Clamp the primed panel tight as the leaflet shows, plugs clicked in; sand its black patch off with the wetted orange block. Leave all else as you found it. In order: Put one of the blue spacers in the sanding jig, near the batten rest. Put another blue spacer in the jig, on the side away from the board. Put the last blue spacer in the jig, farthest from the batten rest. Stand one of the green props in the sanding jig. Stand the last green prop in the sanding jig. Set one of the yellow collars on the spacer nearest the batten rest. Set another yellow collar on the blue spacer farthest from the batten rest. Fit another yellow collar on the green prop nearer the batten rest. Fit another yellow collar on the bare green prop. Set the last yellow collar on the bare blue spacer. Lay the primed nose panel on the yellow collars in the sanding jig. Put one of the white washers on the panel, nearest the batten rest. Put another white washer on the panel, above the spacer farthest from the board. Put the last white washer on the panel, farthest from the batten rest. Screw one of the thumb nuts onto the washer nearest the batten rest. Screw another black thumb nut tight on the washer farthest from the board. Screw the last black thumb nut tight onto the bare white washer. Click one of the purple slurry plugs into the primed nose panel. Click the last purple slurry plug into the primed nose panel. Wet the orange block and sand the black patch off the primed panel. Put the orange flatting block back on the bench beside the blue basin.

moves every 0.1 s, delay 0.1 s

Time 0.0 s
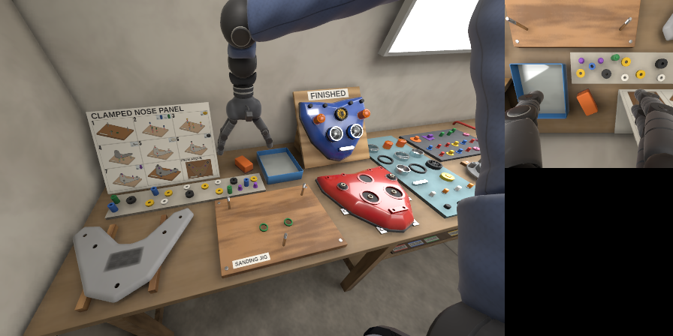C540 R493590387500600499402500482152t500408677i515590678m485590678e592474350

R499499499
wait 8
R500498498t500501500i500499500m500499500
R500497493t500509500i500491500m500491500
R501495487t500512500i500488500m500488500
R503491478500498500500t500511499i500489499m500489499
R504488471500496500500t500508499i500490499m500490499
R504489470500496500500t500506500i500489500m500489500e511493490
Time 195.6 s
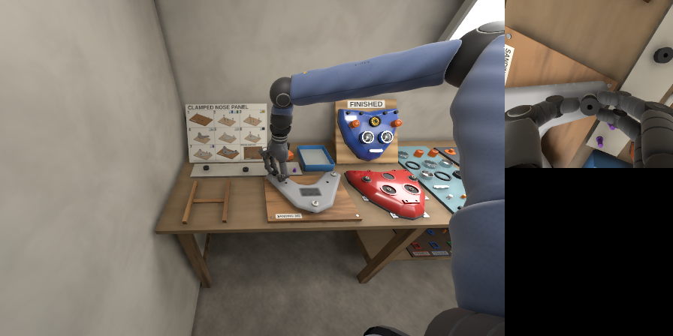C540 R525634397500600499450501587025t500474659i515522659m485522660e620515360

R499499499500452500500
R499498500501452500500e497492498
R500499500501452500500
R499498500500452500500e497493499
R499498500500452500500
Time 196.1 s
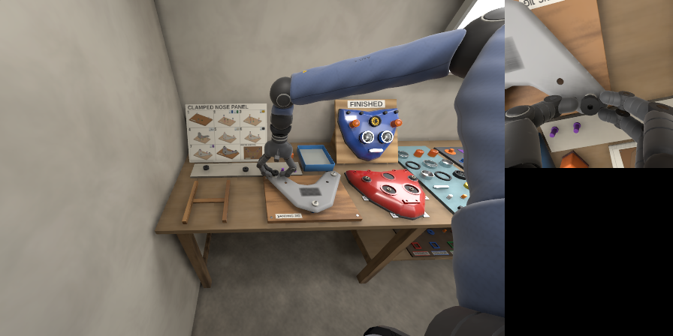C540 R525634398500600500401500515031t500472659i515526660m485526660e619510359

R499499500500452500500e496492499
R499499499500452500500
R499498499500452500500
R499498499500453500500e495492499
R499499499501453500500
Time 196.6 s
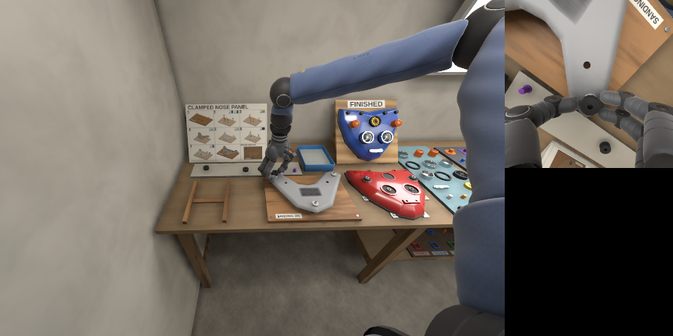C540 R525634398500600499427499431031t500472659i515526660m485526660e617506358

R498498499501453500500e494491499
R499498499500452500500
R498498500500452500500e494491499
R499499499500452500500
R498498499500452500500e493490498
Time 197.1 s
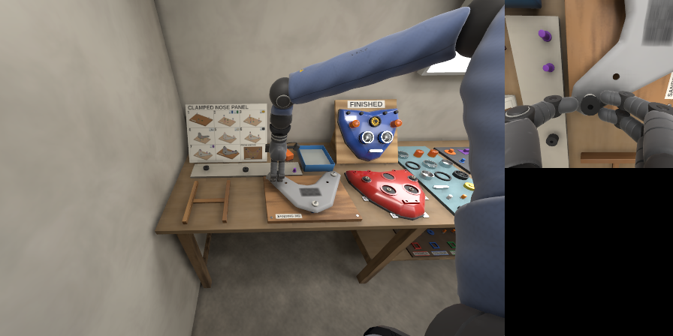C540 R524634398500600499508499400031t500472659i515526660m485526660e613500357

R499499498500452500500
R498499498501452500500
R499498498501453500500e494490498
R499498498500451500500
R499498498500450500500e492489498
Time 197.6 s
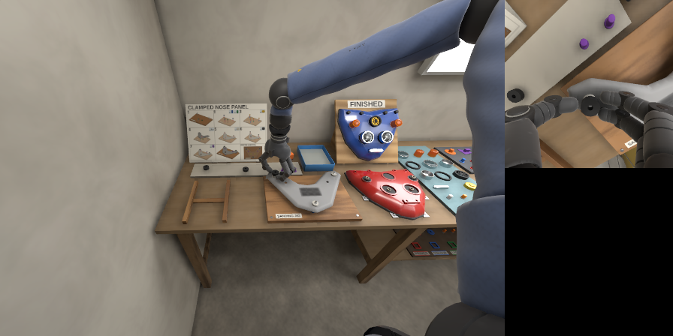C540 R524634398500600500583500444031t500472659i515526660m485526660e609494356

R499499498500450500500
R499498498500450500500e492489497
R499499498500450500500
R500498498500450500500e492490497
R500498499500450500500
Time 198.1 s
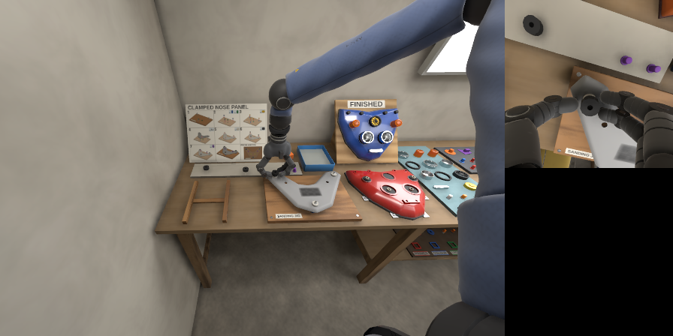C540 R524634397500600500594500534031t500472659i515526660m485526660e605487354

R499498499500451500500e491489497
R500499499500456500500e498498500
R499498498500465500500e511512504
R501499498500479500500e514517505
R500499499500491500500
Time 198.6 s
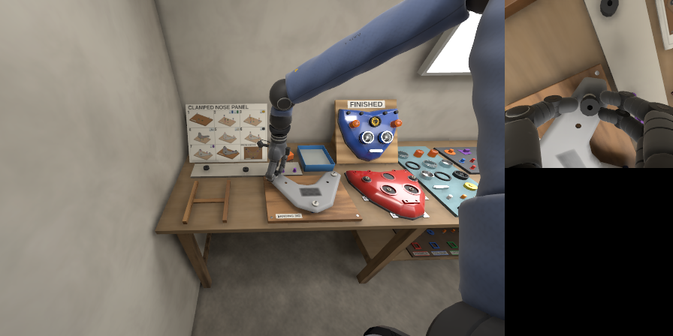C540 R524634397500600500538500593031t500472659i515526660m485526660e603485353

hold
R498498499
Rt500503500m500499500
R500499499500502500500t500507500i500496501m500494500
R500499499500503500500e508511503
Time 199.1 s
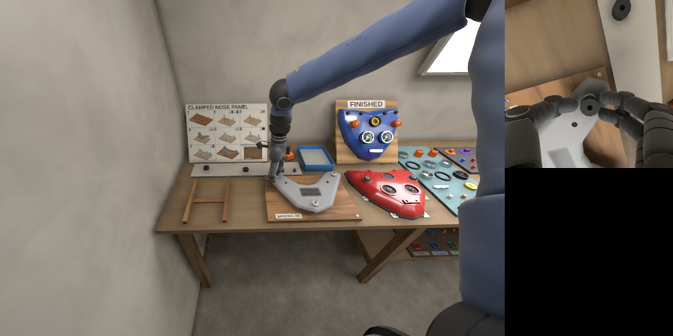C540 R524634397500600499530500595031t500473659i515526660m485526660e604486354

R499499499500504500500i500495500m500494499e511515505
R499499499500504500500t500498500i500495500m500494500e510515505
R499499499500505500500i500495500m500499500e508513504
R499499499500507500500i500495500e508514504
R499499498500512500500t500503498i500499499m500497498
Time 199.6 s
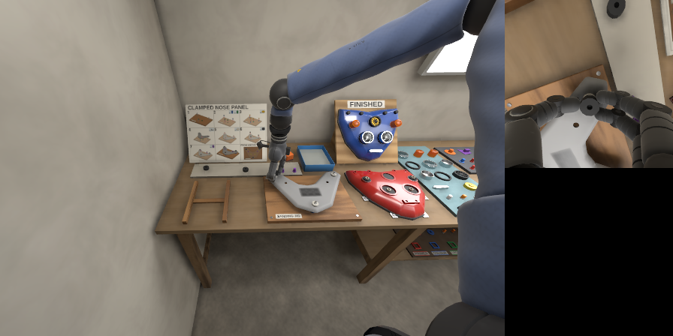C540 R524634397500600499537501593022t500475659i515520660m485520661e608492355

R498499498500520500500t500506497i500498498m500494497
R498499498500531499500t500507497i500498498
R498498499500541499500i500496498m500493497
R498498500501547500500t500507497i500495498m500492497
R499498500501549500500e507513503
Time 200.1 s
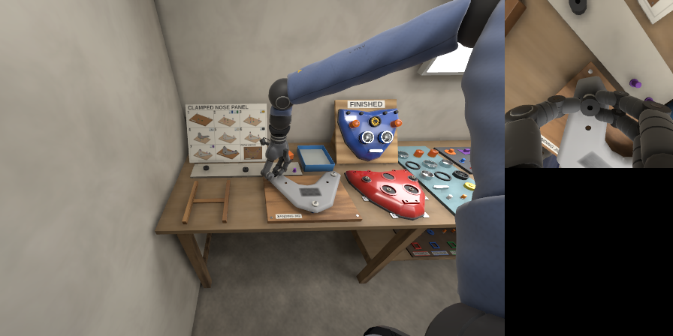C540 R524635397500600499575500566019t500477658i515519660m485520660e611497357

R499498500500549500500
R498498500500549500500
R499498500500549500500e505512503
R499498500500549500500
R499498500500549500500
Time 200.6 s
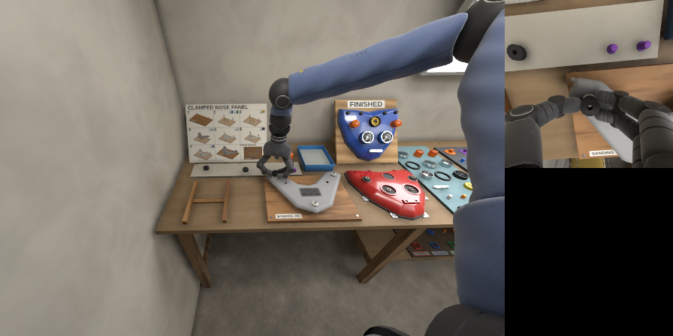C540 R524635398500600499598500480019t500478658i515519660m485519660e615504358

R499498500500549500500e504511502
R499499500500548500500
R499498500500548499500
R500498500500549499500e504511503
R500499500500549500500
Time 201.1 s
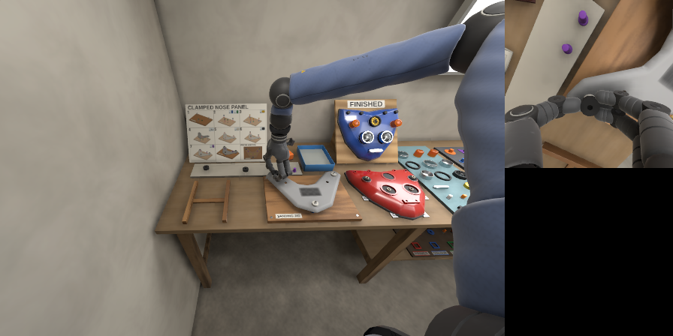C540 R524634398500600499544499410019t500478658i515519660m485519660e617509359

R500498500500549500500e505510501
R500498500500549500500
R500498500500549500500e504509501
R500498500500549500500
R500498499500550499500
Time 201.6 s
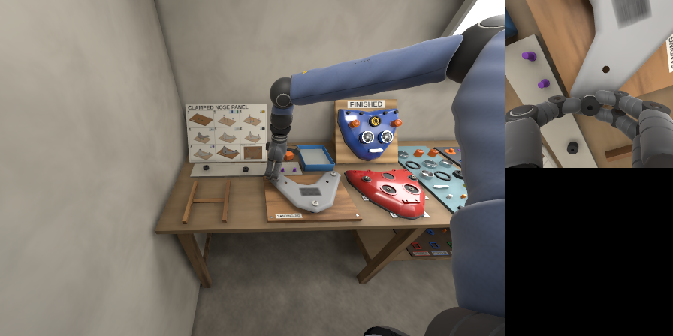C540 R525635398500600499455499410019t500478658i515519660m485520660e620514360

R500499499500549499500e503510502
R500499499500549500500
R500498499500549500500e503509501
R500498499500549500500
R499499499500549500500e503509501
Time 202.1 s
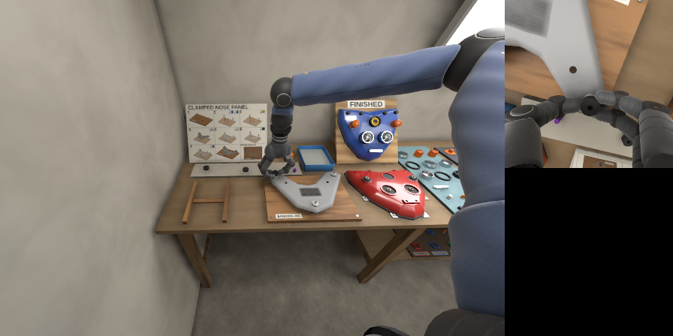C540 R525635398500600500402500482019t500478658i515519660m485519660e621518360

R500499499500549500500
R499498499500549500500
R499498498500549500500i500494497m500492496e502508501
R499499498500549500500
R499498499500548500500e500509502
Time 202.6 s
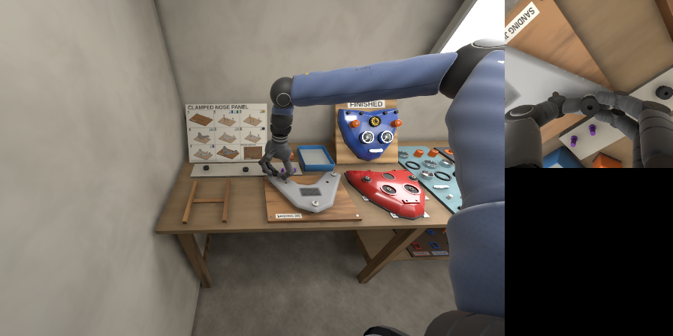C540 R525635397500600500426500567019t500478658i515519660m485519660e623523361

R499498499500546500500e500503501
R499499499500538500500e496489499
R499498499500527500500e495482497
R499498498500514500500
Rt500506498i500495498
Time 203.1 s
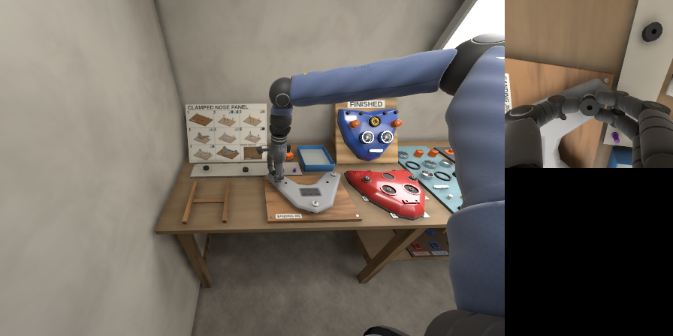C540 R524635397500600500491500600019t500477658i515518659m485519660e621520361

Rt500504499i500497498m500494497
hold
R499498499500499500500t500502499i500498499m500496498e500498500
R499498499500498500500t500501500i500499500m500499500e499494499
R500498499500494500500t500499500i500501500m500501500e497489498
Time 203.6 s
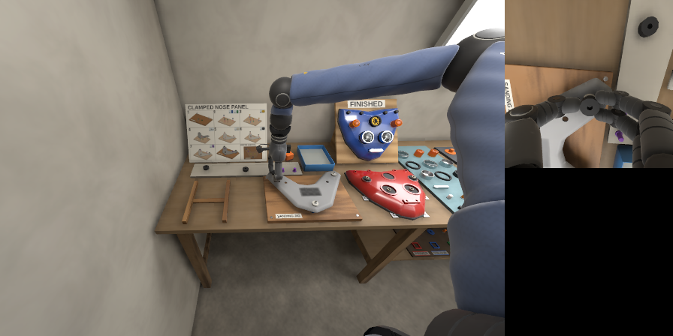C540 R524635397500600499495501600019t500477658i515519659m485519660e621518360

R500498499500488500500t500498500i500502500m500502500e496486497
R500498499500479500500t500497500i500503500m500503500
R499499499500467500500t500496500i500505500m500506500e498494499
R500499499501457500500t500497500i500505500
R500499499501455500500t500499500e498493498
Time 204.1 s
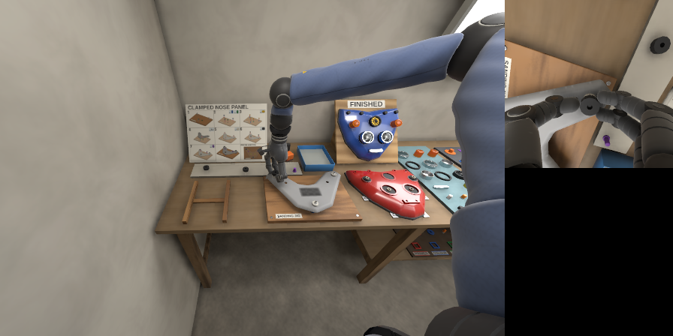C540 R525634397500600499470501595025t500474659i515522660m485522660e619512359

R500498499500456500500
R499498500500455500500e501501500
R499498500500454500500
R500499500500453500500
R500498500500453500500e497494499
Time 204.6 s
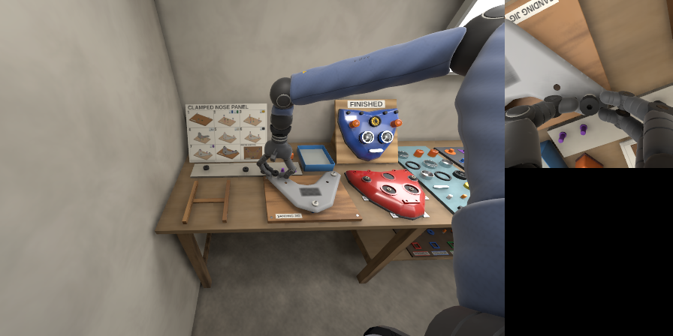C540 R525634398500600500409500541031t500472659i515526660m485526660e618510359

R499499499500453500500
R499499499500453500500e495491499
R499498499500453500500
R498498500501452500500
R499499499501451500500e495492499
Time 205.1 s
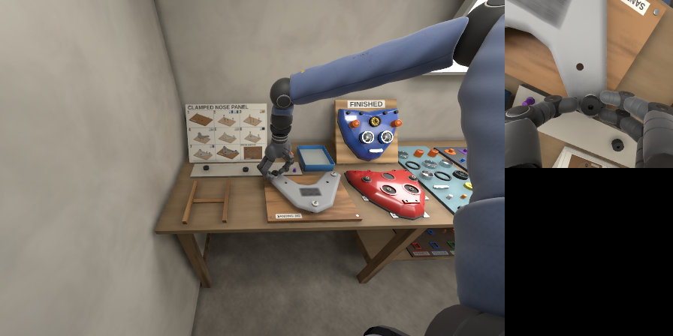C540 R525635398500600499415500447031t500472659i515526660m485526660e616505358

R499498499500451500500
R498498499500451500500e494490498
R499499499500451500500
R498498499500451500500e493491499
R499498499501451500500
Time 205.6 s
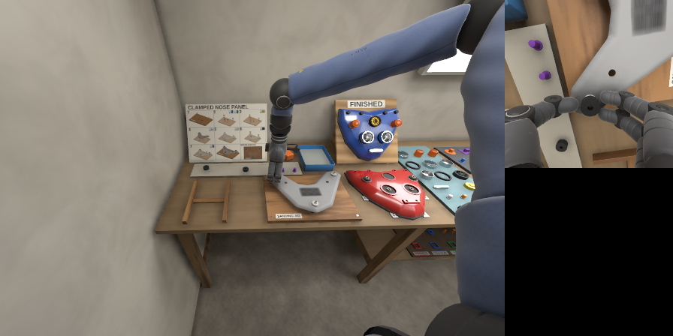C540 R524635398500600499491499400031t500472659i515526660m485526660e613499357

R498499499501450500500e493490498
R499499498500450500500
R498498498500450500500e492489498
R499498498500451500500
R499498499500451500500
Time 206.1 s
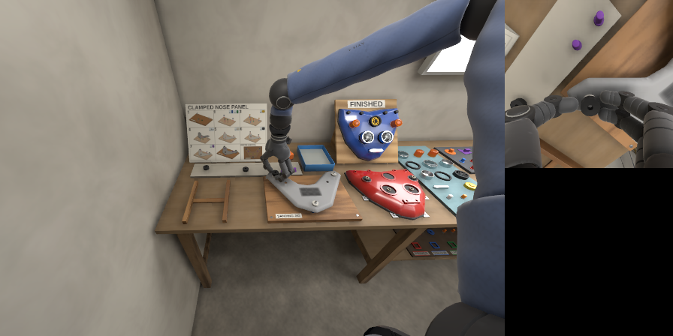C540 R524635398500600499574499433031t500472659i515526660m485526660e608493355

R499499498500451500500e492490498
R499499498500454500500e494494499
R499498498500463500500e506508502
R499498499500475500500e513518505
R500499499500488500500
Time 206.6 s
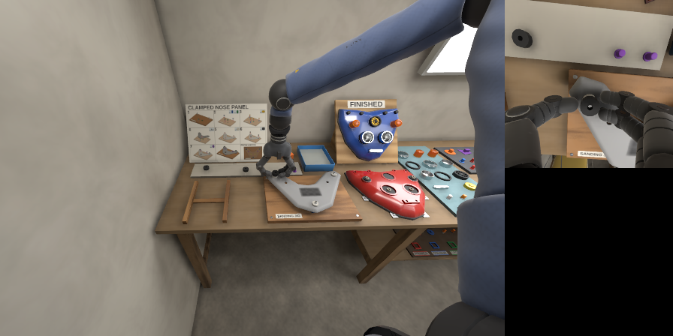C540 R524634398500600499599500512031t500472659i515526660m485526660e606489355

hold
hold
R498498498501502500500t500504500i500498500m500497500e505508502
R499498499500503500500t500507500i500495500m500495500e508513503
R500499499500504500500m500495500e508514504
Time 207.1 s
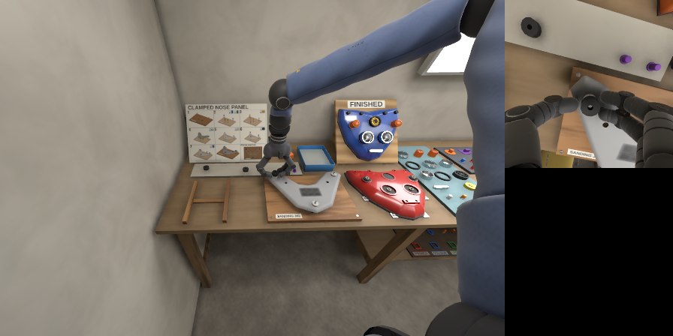C540 R524635397500600500598500522030t500473659i515526660m485526660e609493356

R499499499500505500500i500495500m500495500e507514504
R498499499500506500500t500498500i500495500m500495500e507514504
R499499499500508500500i500499500m500499500e509517504
R499499499500515500500t500507496i500494497m500493496e510521505
R499499499500524500500t500517490i500487493m500486492
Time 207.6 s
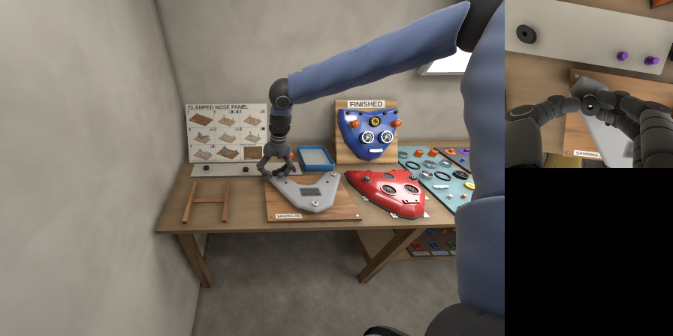C540 R524634398500600499599500511022t500476659i515520660m485521661e613500357

R499499500500535500500t500522486i500482490m500480489
R499498500500544499500m500482490
R499497500500547499500t500521488i500482491m500480490e504510503
R499497500500548500500
R500497500501549500500e506510501
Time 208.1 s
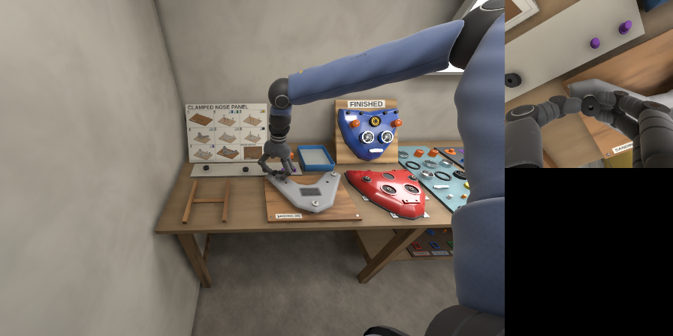C540 R524635398500600499589499455017t500480657i515518659m485519659e616507359

R500498500500548500500
R500498499500547500500e501505501
R500497499500545500500e500500500
R500498499500545500500
R500498499500546500500
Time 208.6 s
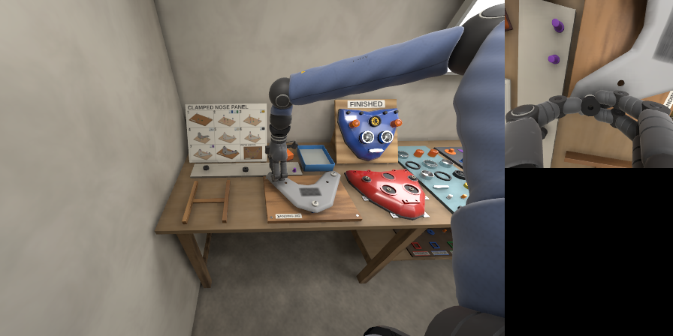C540 R524635398500600499520499402017t500480657i515518659m485519660e617509359

R500497499500547500500e504509501
R500498499500548499500
R500498499500549499500
R500497498500548500500e504510501
R499498498500548500500
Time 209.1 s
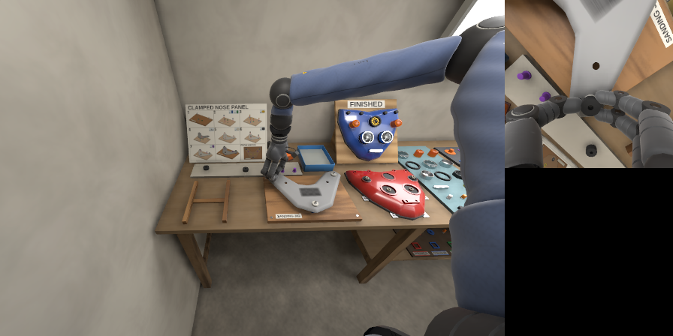C540 R525635398500600499431500428017t500480657i515519659m485519660e620515360

R499498498500548500500e503508501
R499497498500548500500
R499497498500549499500
R499498498500548499500e502505501
R498498498500546500500e496491499
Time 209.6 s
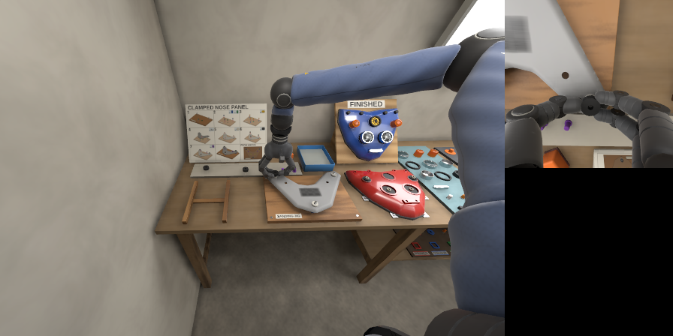C540 R525635397500600499400500509016t500479658i515518659m485518660e621519360

R499497499500543500500e497490498
R500497500500533500500e498492498
R500497501500522500500
R500497501500517500500t500521487i500487492m500479489
R501497501500515500500
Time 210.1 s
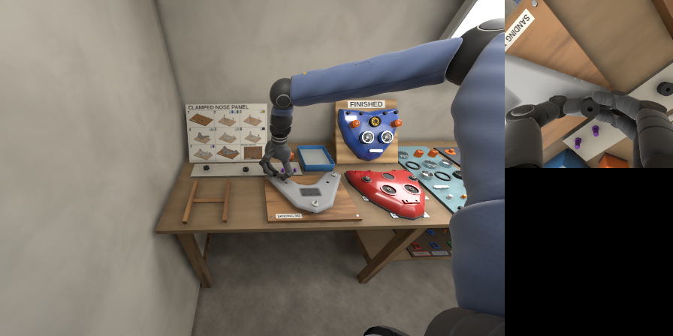C540 R524635397500600500427500568015t500479658i515514658m485520660e620515360

R500499499500496500500
hold
hold
hold
hold
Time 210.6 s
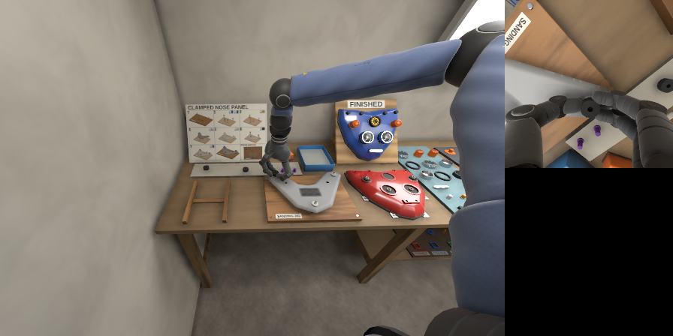C540 R524635397500600500428500570015t500480658i515514658m485520660e620516360

R500498499t500514492i500491495m500486493
R500497499t500503498i500498499m500496499
Rt500499500i500501500m500501500
R500497499t500498500i500502500m500502500
R500496499t500497499i500503499m500503499
R500496499t500495500i500507499m500504499
R500494499t500493501i500510500m500506500
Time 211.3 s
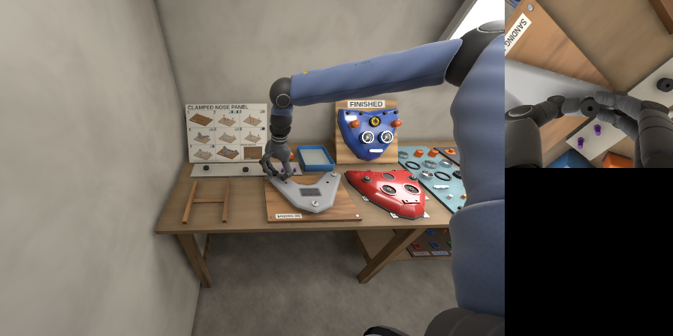C540 R524634397500600500428500570022t500476658i515518659m485523660e620515360

R498492499t500497501i500511501m500503500
R493487503i500505501e494491500
R486484508e483481502
R475488516i500499500e469478507
R465496523e460488514
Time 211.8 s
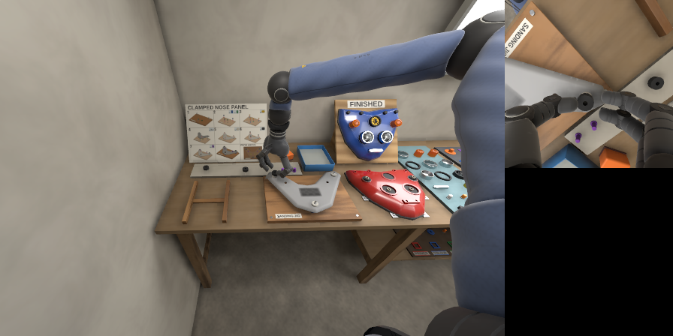C540 R521629399500600500428500570034t500472659i515528660m485527660e617510360

R460503527e456501519
R459506528e457508520
R462507526e460508517
R467507522
R473505517
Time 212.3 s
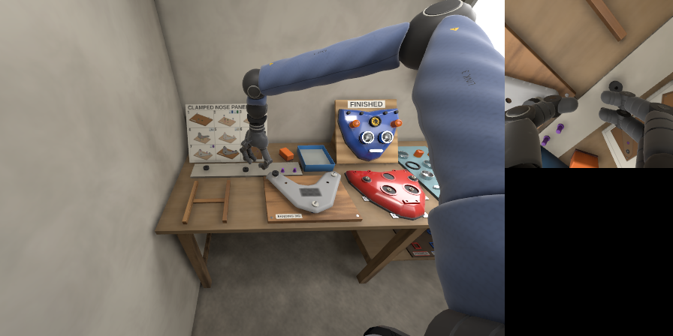C540 R504631411500600499428501570033t500472659i515527660m485527660e594508368

R478504513
R486504509
R491503505500500500500
hold
hold
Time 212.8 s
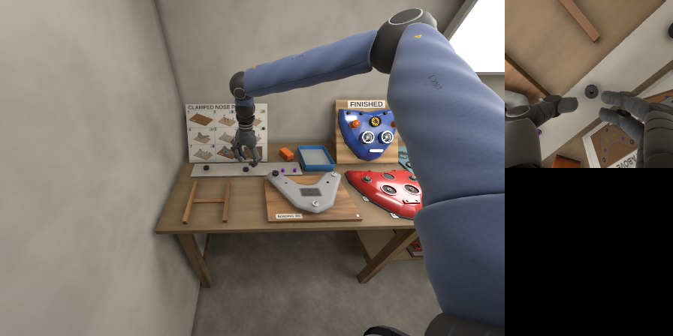C540 R492634419500600499428501570033t500472659i515527660m485527660e583511372

hold
hold
R499499499
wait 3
R499503499
R499509498
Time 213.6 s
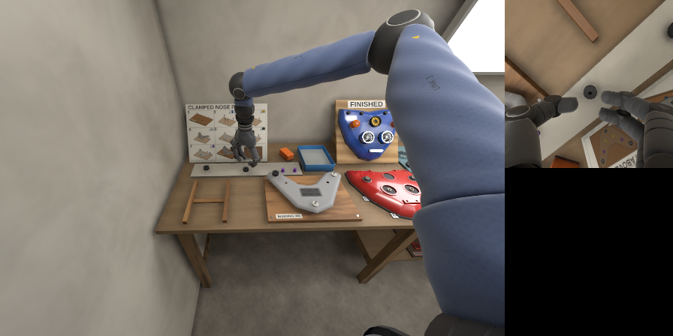C540 R491635420500600499428501570033t500472659i515527660m485527660e582512372

R499517498501500500500
R499521499e498514505
R499520499e497514505
R499517499e498512504
R499511498
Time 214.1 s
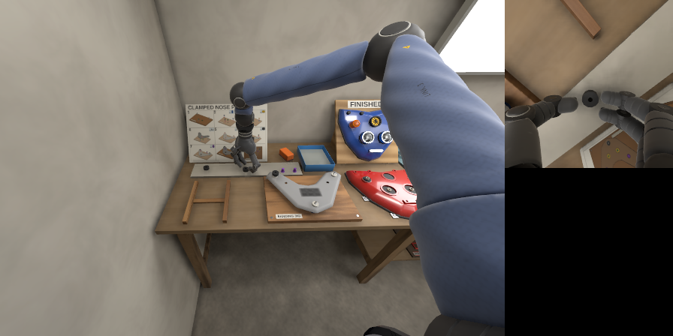C540 R491644419500600499428501570033t500472659i515527660m485527660e581517374

R499505499
R499502499
R499500499
hold
hold
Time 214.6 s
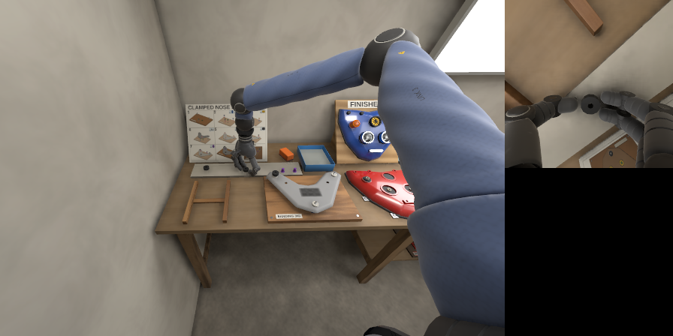C540 R491648419500600500428500570033t500472659i515527660m485527660e581519374

Rt500505500i500495500m500495500
hold
Rm500495500
Rt500503500i500496500m500495500
Ri500496500m500495500
Rt500498500i500499500m500495500
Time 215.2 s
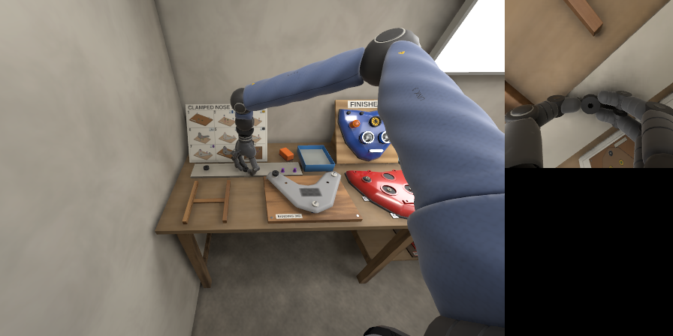C540 R491648419500600500428500570023t500477659i515522660m485521660e581519374

Rt500500499m500499500
Rt500503498i500498499m500498499
Rt500507497i500496498m500497498
Rt500504498i500497499m500498498
R499497499t500505499i500496499m500496498
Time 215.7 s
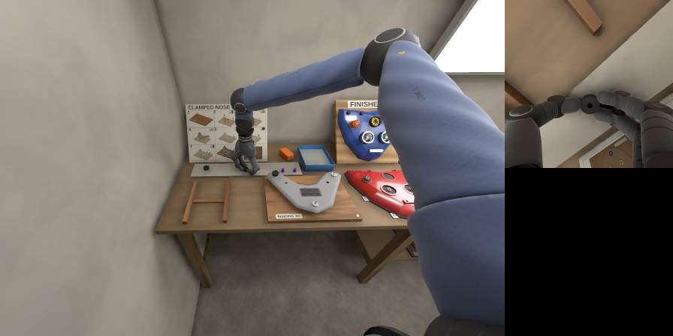C540 R491648419500600500428500570021t500477658i515521660m485519660e581519374

R499495499
R499492499
R499488498t500505498i500495498
R501481497500497500500
R503471495500491500500m500495498e503483494
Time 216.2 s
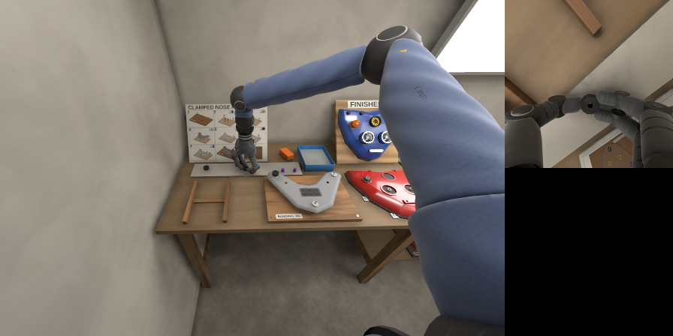C540 R491645419500600500428500570019t500478658i515520660m485519660e582518374

R509466490500479500500e509474489
R517467482500465500500t500506497i500495498e517470485
R524473476500455499500i500494498m500494498e522472484
R526483475500452499500t500507497e522477485
R524491476499451499500e521482486
